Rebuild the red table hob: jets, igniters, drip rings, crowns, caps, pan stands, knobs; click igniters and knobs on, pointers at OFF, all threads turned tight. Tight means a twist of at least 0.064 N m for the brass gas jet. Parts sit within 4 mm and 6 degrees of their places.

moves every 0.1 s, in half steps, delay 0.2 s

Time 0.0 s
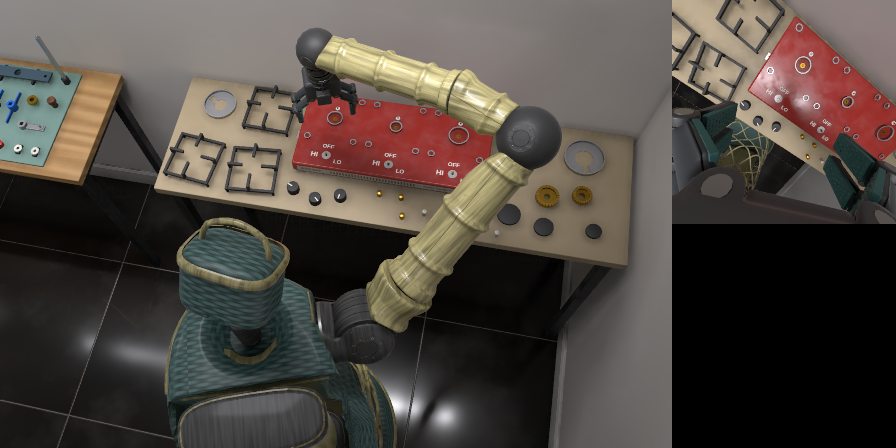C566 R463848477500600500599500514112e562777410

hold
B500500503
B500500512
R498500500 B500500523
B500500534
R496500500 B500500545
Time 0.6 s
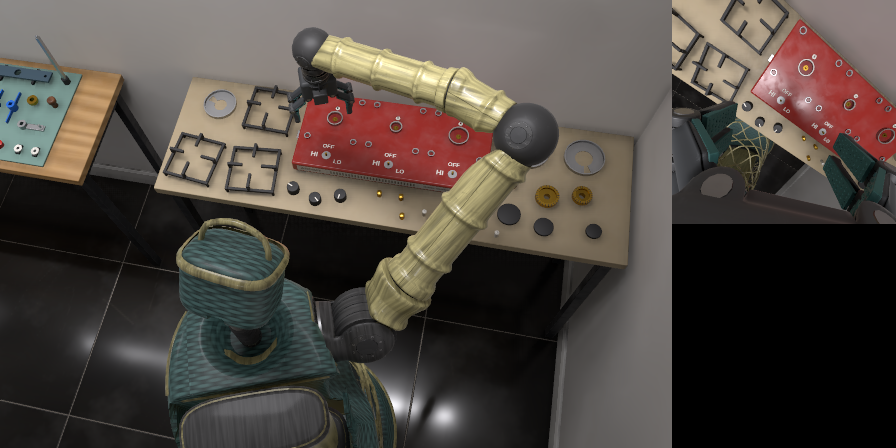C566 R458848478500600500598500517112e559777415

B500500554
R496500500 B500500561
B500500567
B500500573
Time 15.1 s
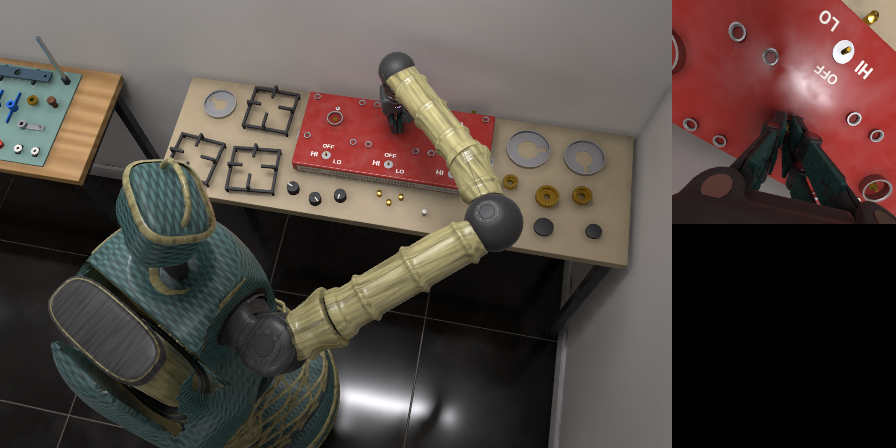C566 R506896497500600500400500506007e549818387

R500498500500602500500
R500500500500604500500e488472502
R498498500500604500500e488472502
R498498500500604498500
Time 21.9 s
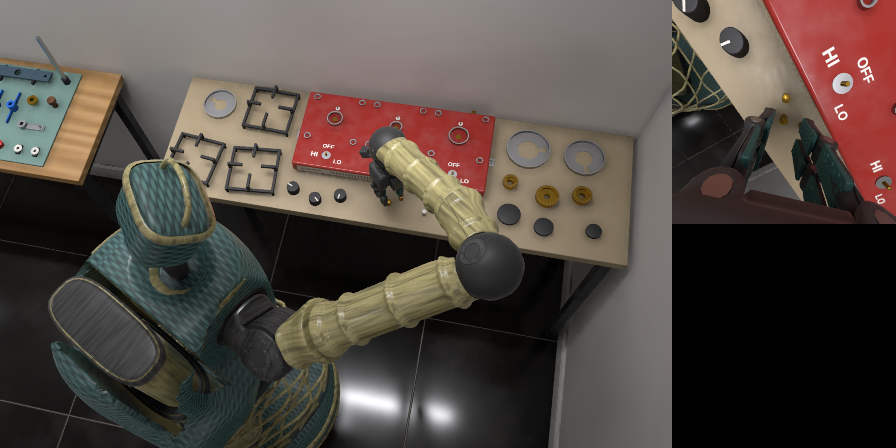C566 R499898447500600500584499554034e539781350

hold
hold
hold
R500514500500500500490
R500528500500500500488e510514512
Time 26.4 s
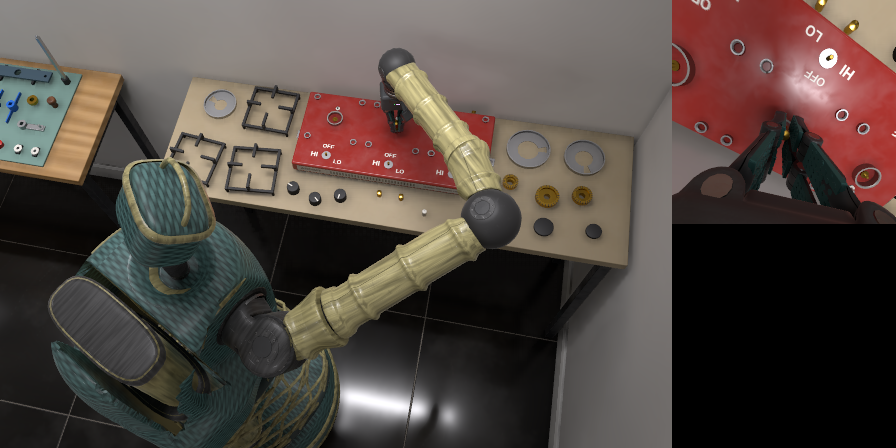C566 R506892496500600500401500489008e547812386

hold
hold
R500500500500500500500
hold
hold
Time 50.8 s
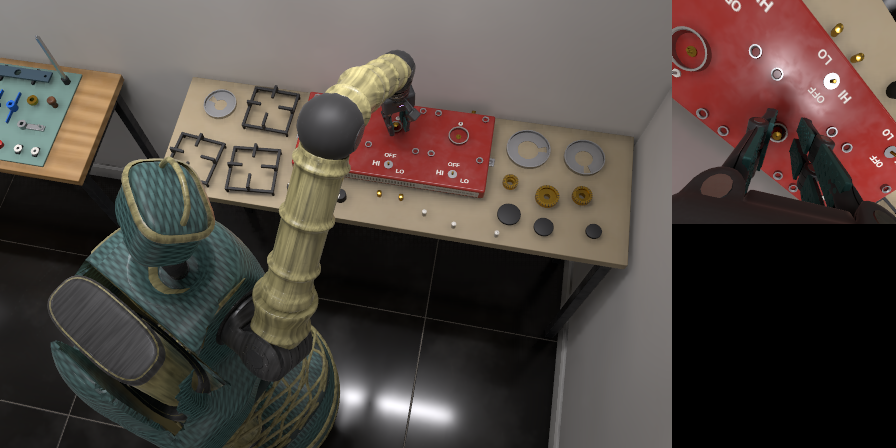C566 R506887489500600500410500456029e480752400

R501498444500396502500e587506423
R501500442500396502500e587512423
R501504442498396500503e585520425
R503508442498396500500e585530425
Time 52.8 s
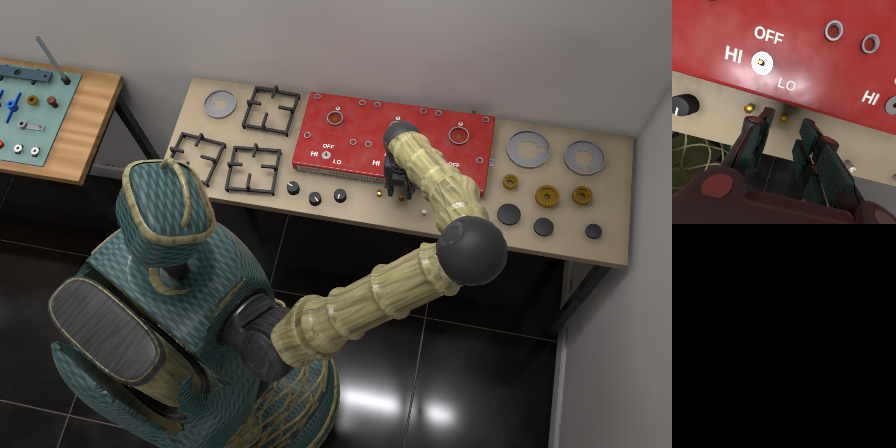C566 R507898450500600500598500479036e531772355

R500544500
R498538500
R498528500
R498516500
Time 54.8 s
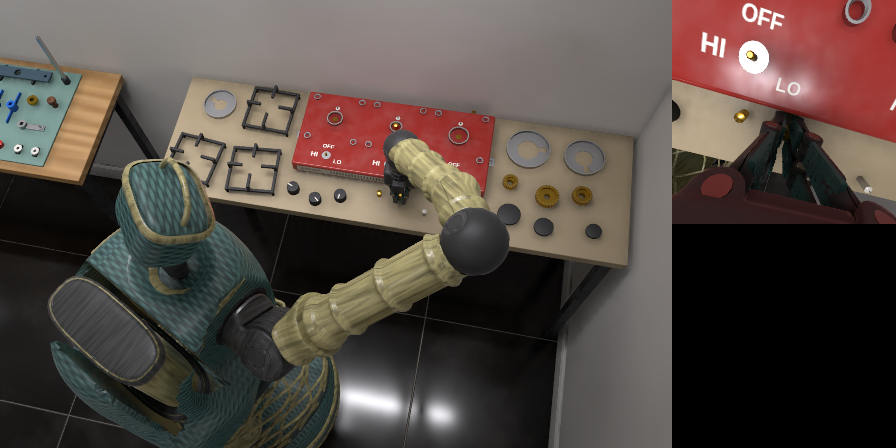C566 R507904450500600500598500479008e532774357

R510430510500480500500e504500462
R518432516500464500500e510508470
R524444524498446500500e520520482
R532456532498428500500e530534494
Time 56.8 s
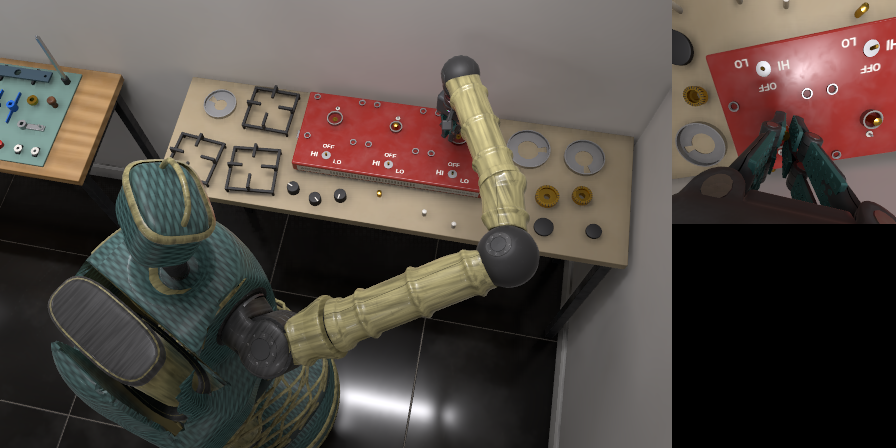C566 R543885484500600499413500549008e553811367

R512526512500468500500
R506518506500482498500
R502508504502492498500
hold
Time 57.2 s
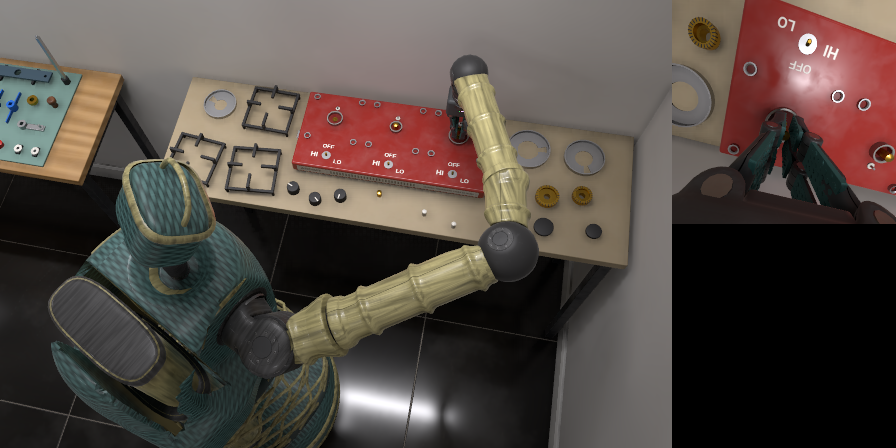C566 R548892488499600499401500517008e554815370

R500502500
hold
hold
hold
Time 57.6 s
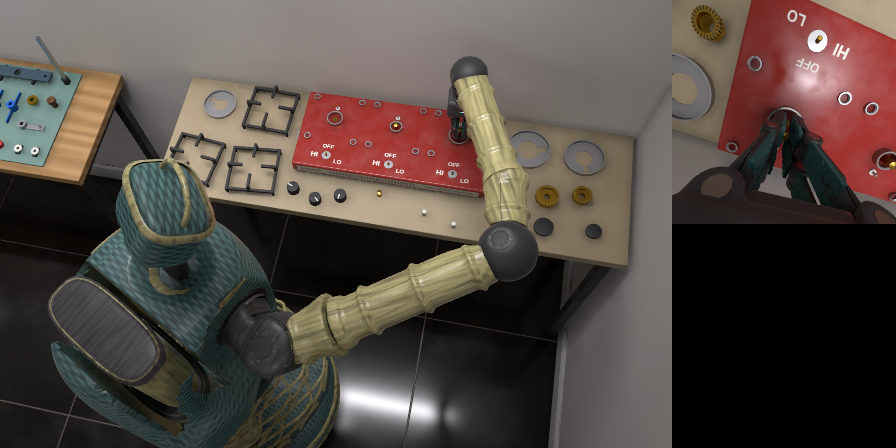C566 R548893489500600500401500515008e554816370

hold
R496506498
R496514496
R498516498
R498512500500506500500
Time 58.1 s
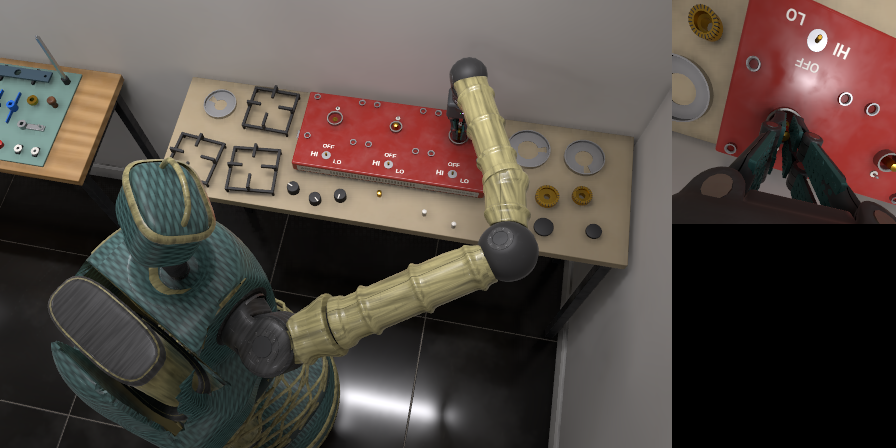C566 R547894488500600500401500515008e554816370

R498506502500544500500e498498504
R498506500500584500500
R498504500500600500500e492482506
R498500498498602500500
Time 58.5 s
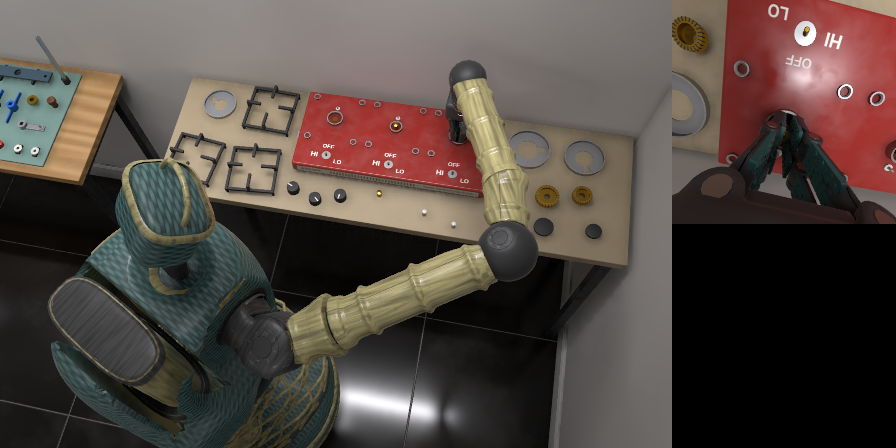C566 R547896488500600500411500546008e554815371

R498500498500604500500
R498500498500604500500e488474506
R498500498498602500500
R498500498498604500500e486474508
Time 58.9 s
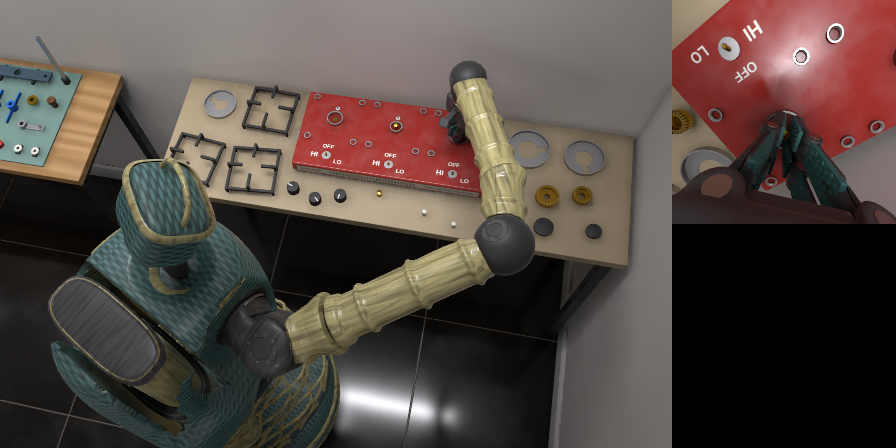C566 R547896488500600500470500595008e551809372

R498500498500604500500
R498500498500602500500e482468510
R498500498498604500500e482470512
R498500498498604500500
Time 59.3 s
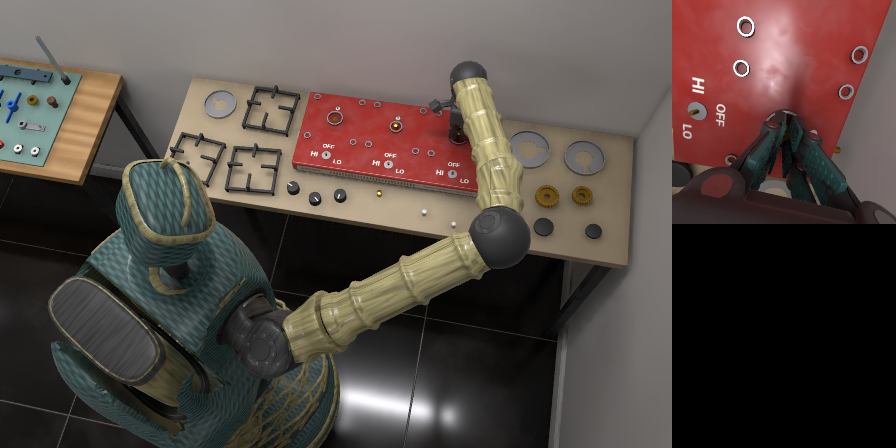C566 R547896488500600501547499588008e548803373

R498500498498604500500e478466514
R500498498498606500500
R500498498498608500500e472462518
R500498498498608500500
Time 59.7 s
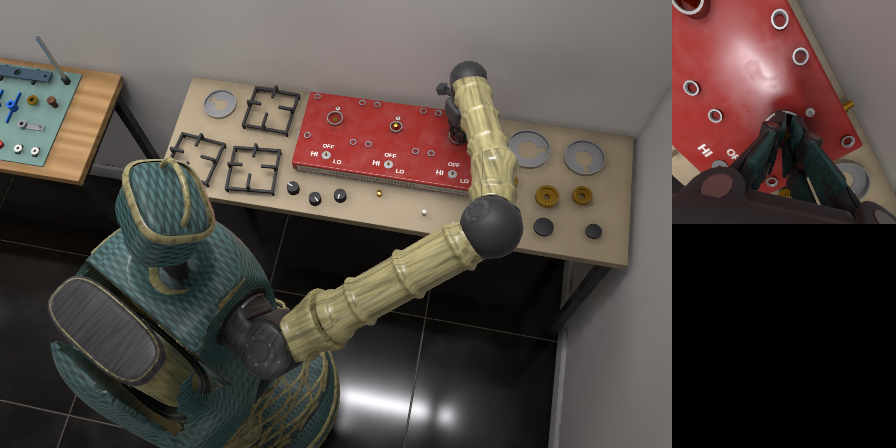C566 R547896488500600501596500528008e543796376

R500498498498610500500e466462520
R500498498498610498500
R500498498498610498500e460458525
R500498498498610500500
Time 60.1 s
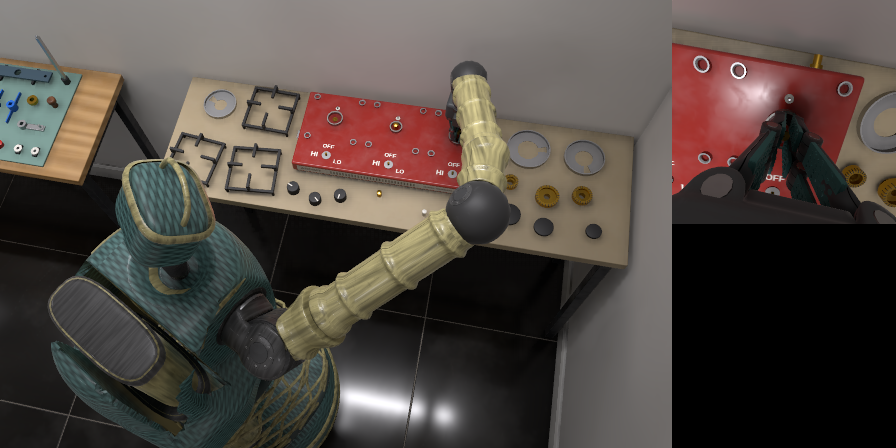C566 R547896488500600500585501448008e535787381

R500498498498608500500e456460527
R500498498498608498500
R500496498498608498500e446460533
R500496496498608498500
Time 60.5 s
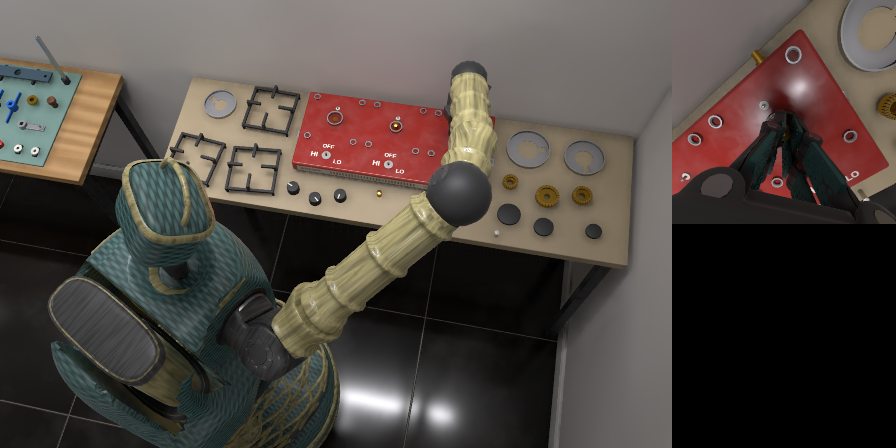C566 R547896488499600500519501402008e526779387

R500496496498608498500e439464539
R500496496498608498500
R502496496498608500500
R502496496498610498500e435474545
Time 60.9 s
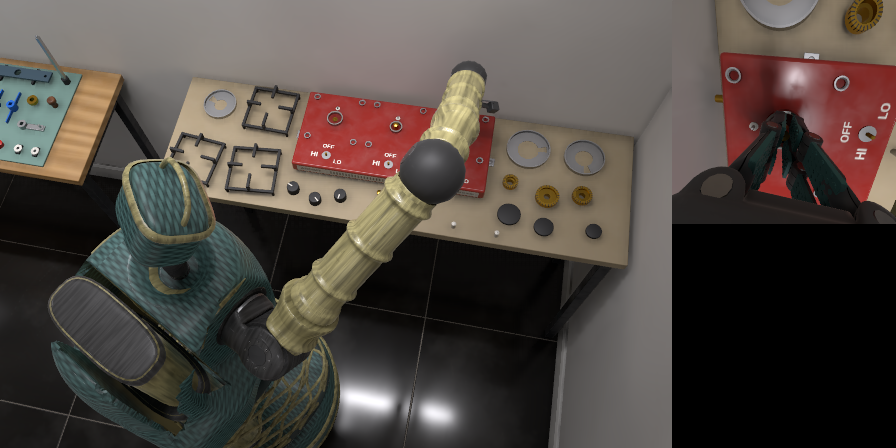C566 R547896488499600501441500420008e514771395

R502494496498608498500
R502492496498606498500
R502490496498604498500e427486549
R502488496498604498500e431490545
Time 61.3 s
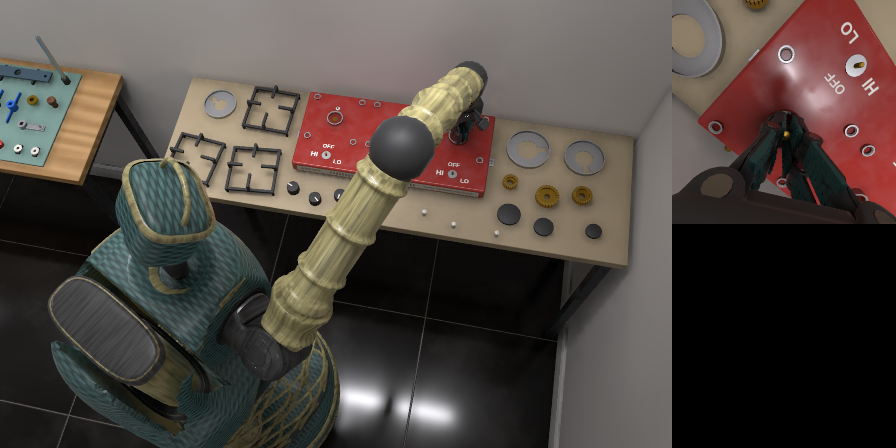C566 R547897489499600501401499489008e500767405

R502488496498586498500e441492539
R502486496498544498500
hold
hold
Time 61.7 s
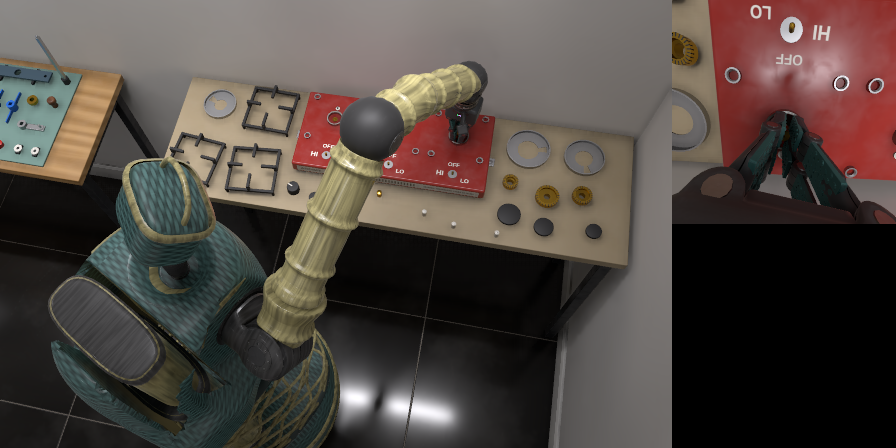C566 R547897489499600501411499546008e490766412

R498498498500500500500
hold
hold
hold
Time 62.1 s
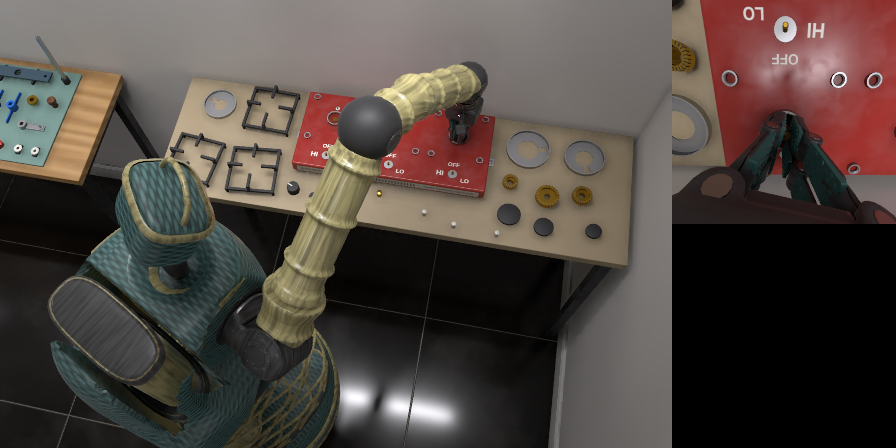C566 R547897489499600501412498547008e490766412

R498498500500500500500
hold
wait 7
R498500500500500500518
hold
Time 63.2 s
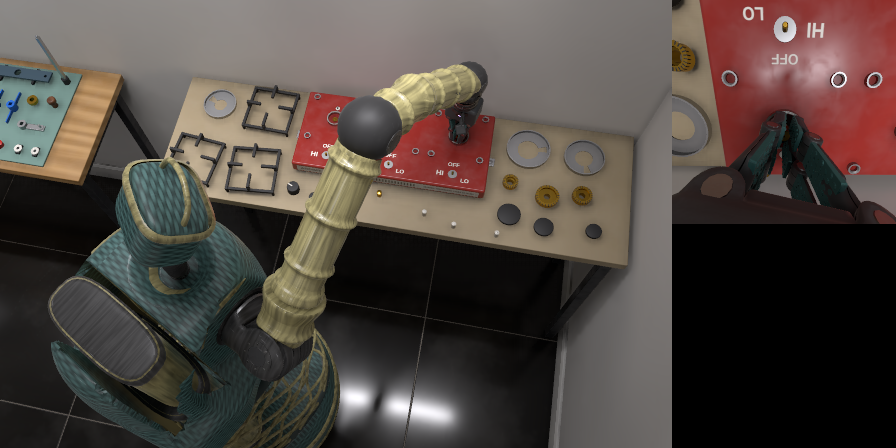C566 R547897489499600501412498547008e490766412

hold
hold
R502496500498482498500
R502492498496438498500
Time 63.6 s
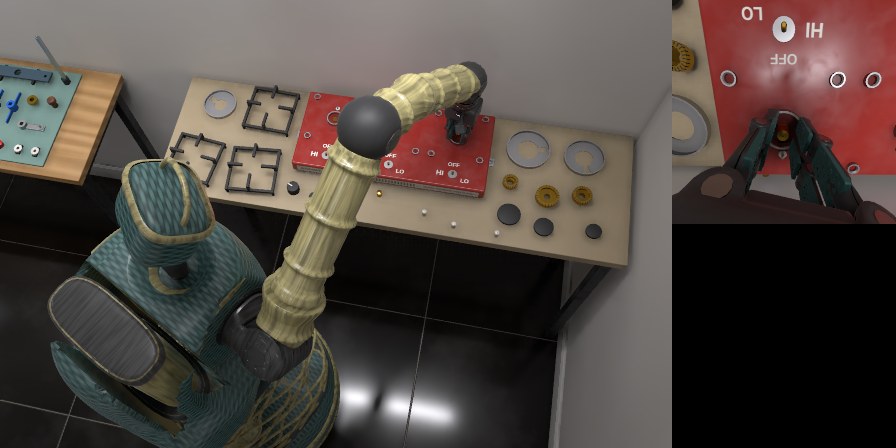C566 R547897489499600501412498547026e490766412

R502490498498404500500e555500455
R502494498500394500500e569506445
R502500498500392500500
R498500500500392502500
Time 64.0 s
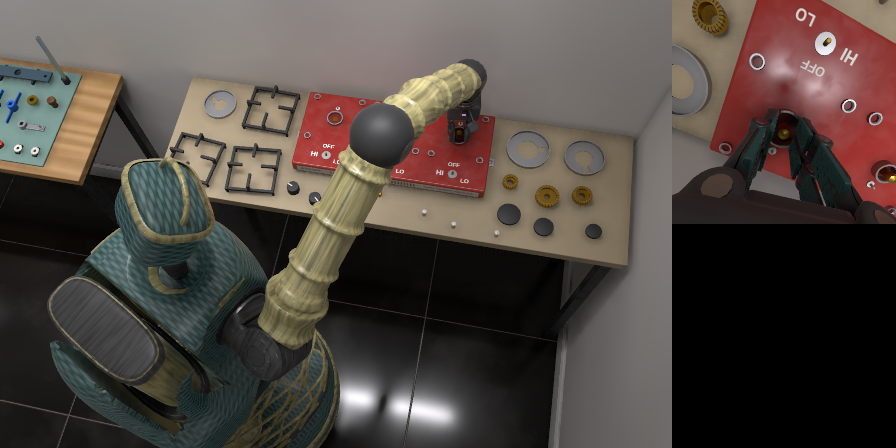C566 R547895488500600500401500487026e500766404

R498500502500392502500e569522453
R500500500500392502500
R500500500500392500500e565530457
R498500500500394500500
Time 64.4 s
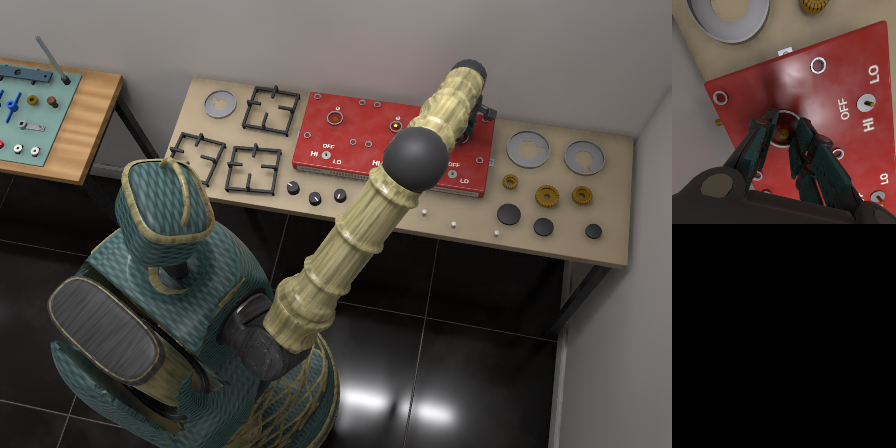C566 R547895488500600500444500417026e514771395

R498500500500392502500
R500500500500392502500e554538465
R500502500500394500500
R498500500500394500500e548540471
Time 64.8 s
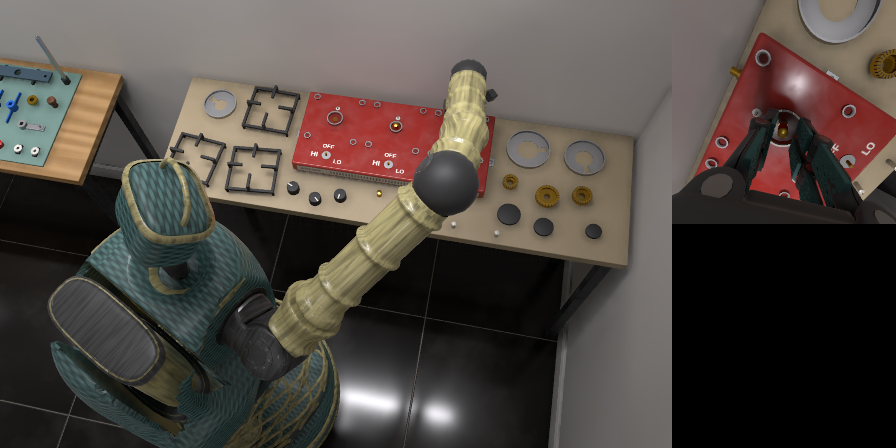C566 R547895488500600500523500403026e526778386

R496500502500392500500
R500500500500392502500e542544475
R500502500498392502500
R500500500500392500500e536542480
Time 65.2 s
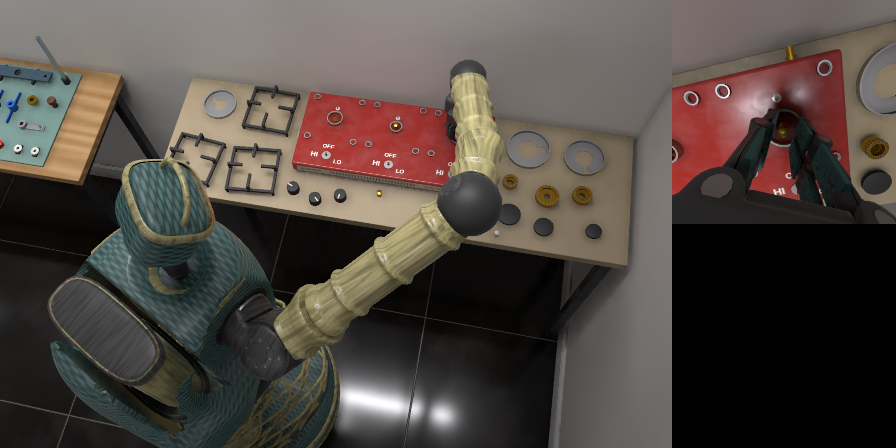C566 R547895488500600500587500451026e536787380

R498500502500392500500
R498500500500392500500e530540484
R498500500500394500500
R498502500500396502500e524536486
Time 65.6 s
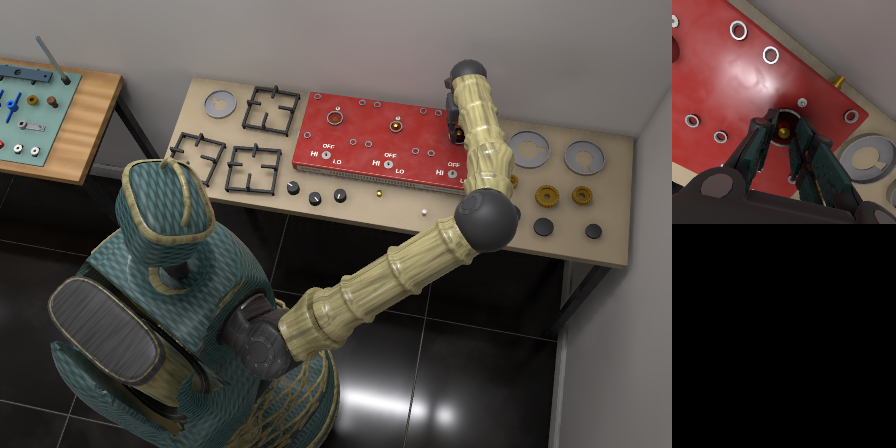C566 R547895488500600500595500532026e543796376

R498500500500396502500
R500500500500398500500e520534488
R500498502500398500500
R498500500500398500500e516530492
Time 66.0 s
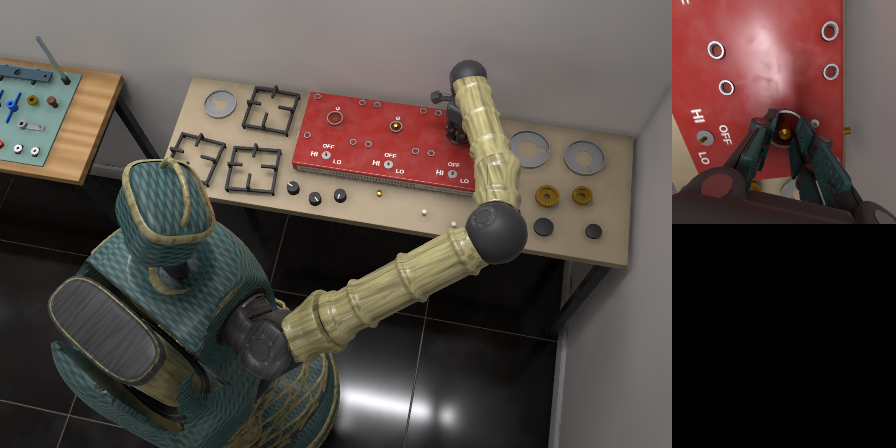C566 R547895488500600500543500590026e548803373

R498500500500396502500
R498502500500396502500e516530494
R500500502500398500500
R500500500500398500500e512526494
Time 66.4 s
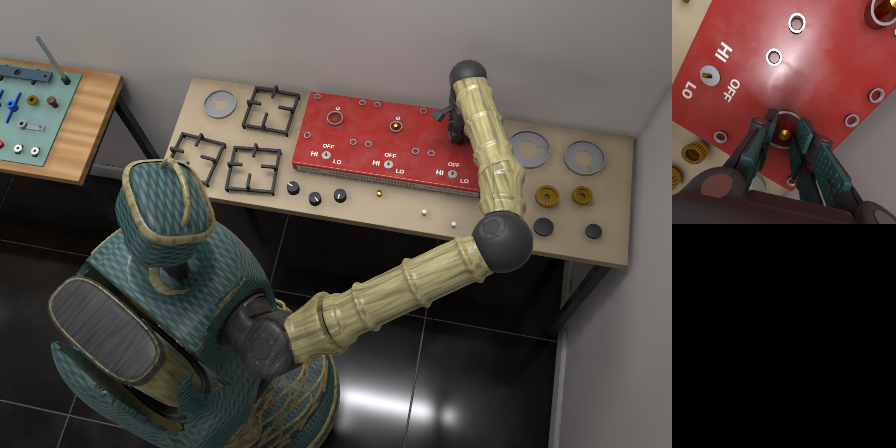C566 R547895488499600500466500594026e551810372

R498498500500398500500
R498500500500396500500e510526494
R498500500500398500482
R500500500500430502500
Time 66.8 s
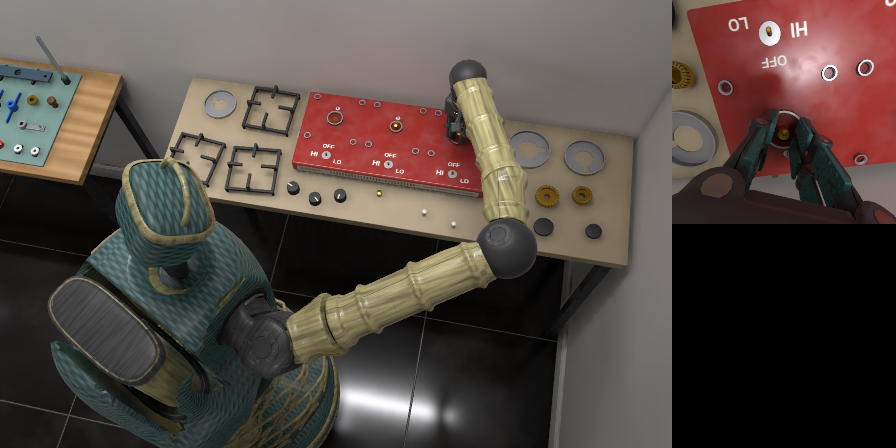C566 R547895488500600500409500542026e554815371

R500500500500470502500
hold
R496500500500502500500
R496500500500534500500e500498500
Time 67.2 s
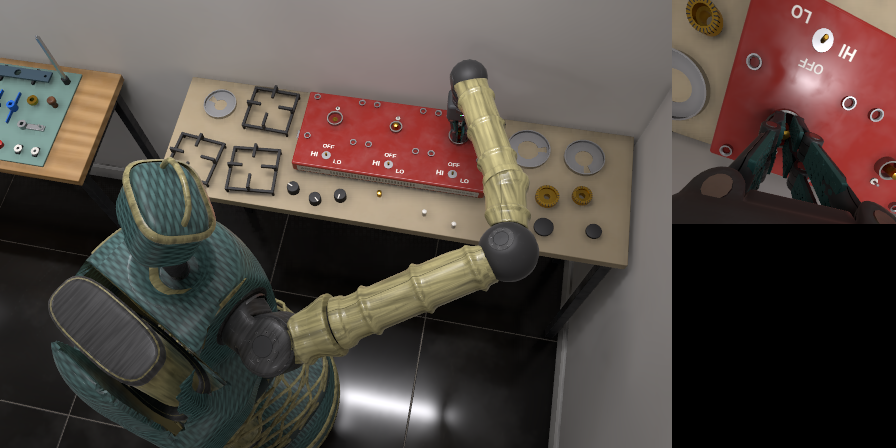C566 R547895488500600500401500511009e554817370

R498500500500576500500
R498500500500598500500e492480504
R498500500498606498500
R498500500498606500500e488474506
